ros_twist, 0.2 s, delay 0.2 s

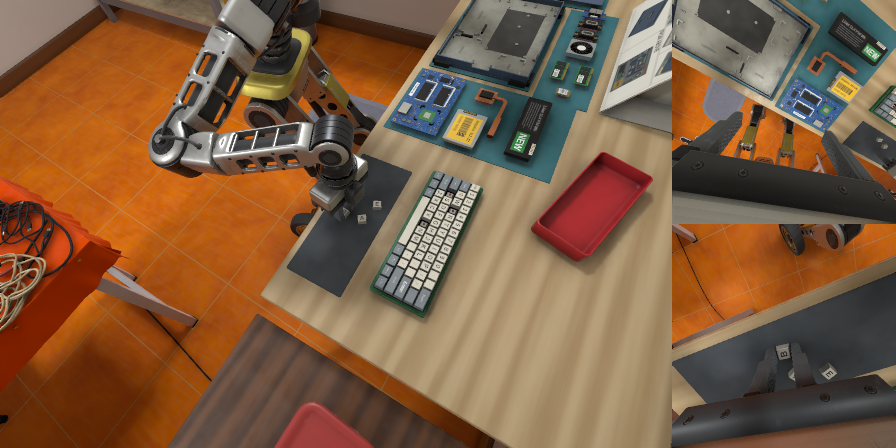R 237 -466 837, 0 0 -100, 44 90 0, 21. L 403 -14 1090, 0 0 -100, 0 -100 0, 110. Base. Camera 363 -791 1424, -20 43 -88, 97 23 -11

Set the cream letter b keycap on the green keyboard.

right_twist: {linear: {x: 0.000, y: 0.000, z: 0.000}, angular: {x: 0.00, y: 0.00, z: 0.00}}
right_gripper: {position: 0.021}
left_twist: {linear: {x: 0.000, y: 0.000, z: 0.000}, angular: {x: 0.00, y: 0.00, z: 0.00}}
left_gripper: {position: 0.110}
cmd_vel: {linear: {x: 0.000, y: 0.000}, angular: {z: 0.00}}
